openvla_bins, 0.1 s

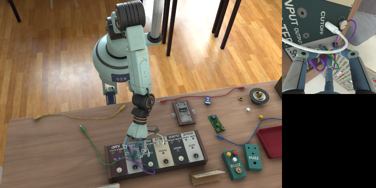R -31 268 1175, -17 97 18, -16 15 -98, 25, tips 0 -21 147, 17 11 147, -17 11 147. Base. Camera 1199, 1 -60 -80

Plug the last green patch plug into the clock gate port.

129 120 127 128 128 128 48 128 128 128 128 128 128 129 128 128 128 128 128
